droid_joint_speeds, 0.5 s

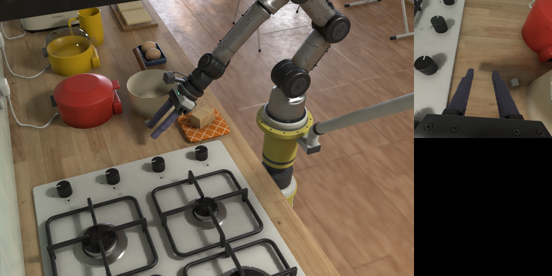R joints -1 -35 71 99 92 -2 90, 419 -3 40, 71 -3 -71, -4 -100 0, 36. Camera 644 949 849, -28 -70 -66, -93 37 1

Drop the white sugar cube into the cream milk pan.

[-0.29, 0.13, -0.01, -0.13, 0.35, -0.70, 0.36, 0.55]
